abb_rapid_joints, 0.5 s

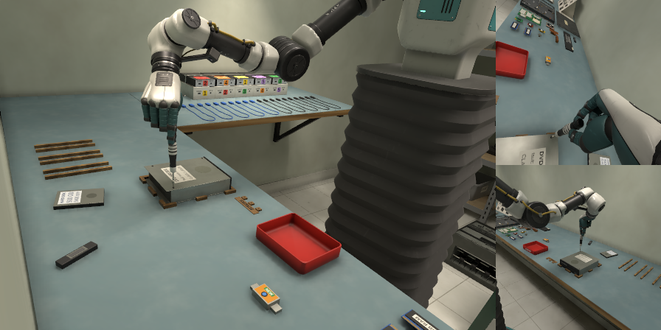R joints 39 19 68 49 -86 -54, 583 -285 962, 0 6 -100, 62 78 5, 4, tips 15 33 124, 16 60 125, 7 44 67, -9 40 59, -20 38 54. Torso joints 456. Base. Camera 978 338 1226, -66 -64 -40, -72 68 9
MoveAbsJ [39.0,18.5,67.5,49.1,-86.4,-53.7], vmax, fine, tool0;
g_MoveTo 3.9;
Set_thumb [15.4,33.1,124.0];
Set_index [15.7,60.1,125.3];
Set_middle [6.6,43.8,67.0];
Set_ring [-9.3,40.0,59.4];
Set_little [-20.1,38.0,54.3];
Set_torso [456.4];
Set_base [0.0,0.0,0.0];

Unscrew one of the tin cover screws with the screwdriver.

MoveAbsJ [40.6,18.8,65.7,50.7,-88.6,-57.2], vmax, fine, tool0;
g_MoveTo 0.0;
Set_thumb [16.3,44.6,120.5];
Set_index [17.4,49.3,121.6];
Set_middle [6.5,43.7,67.5];
Set_ring [-9.5,40.4,59.6];
Set_little [-19.8,38.6,54.5];
Set_base [0.0,-0.2,0.0];
